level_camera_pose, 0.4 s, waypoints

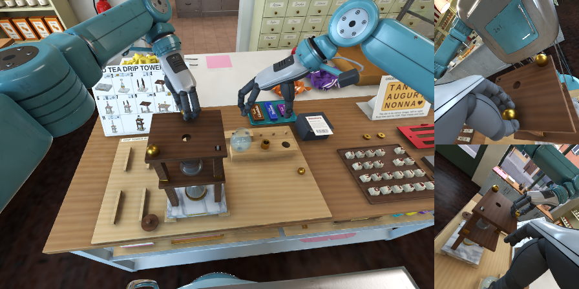R 118 315 360, 0 100 0, -99 0 17, 90, tips 15 -7 124, 23 96 127, 7 100 125. L -82 331 378, 2 100 -2, -63 3 78, 19, tips 15 -30 124, 24 -63 125, 7 -65 125. Base. Camera 1437, 0 78 63, 100 0 0
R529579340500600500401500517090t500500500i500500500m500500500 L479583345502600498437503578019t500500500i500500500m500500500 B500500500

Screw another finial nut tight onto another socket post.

R529579340500600500401500516090t500501500i501504498 L480582345502600499415503553024t500502500i500498500m500498500
